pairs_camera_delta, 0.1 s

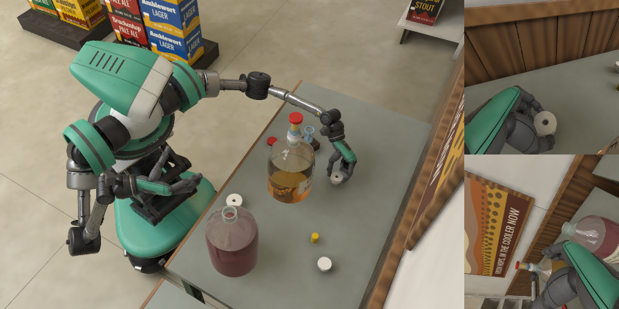R -138 25 1102, 66 -70 28, 75 65 -13, 96, tips 15 -12 123, 21 106 124, 4 106 125, -13 107 122, -28 104 102. L 388 82 1447, -24 88 41, -84 -40 38, 25, tips 15 -17 124, 15 -70 126, 7 -44 70, -10 -40 63, -21 -39 56. Base. Camera 1252, -5 -61 -79

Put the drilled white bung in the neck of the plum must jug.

R: position x=+0 y=+0 z=+0 | L: position x=-2 y=-17 z=-25 rotation rx=+0.0 ry=-0.3 rz=-0.4 grip=-15 thumb thumb_x=+0 thumb_y=-6 thumb_z=-1 index index_x=+1 index_y=+5 index_z=-1 middle middle_x=+0 middle_y=+0 middle_z=-1 ring ring_x=+0 ring_y=+0 ring_z=-1 little little_x=+0 little_y=-1 little_z=-1 | base forward=+0 left=+0 turn_left=+0.0
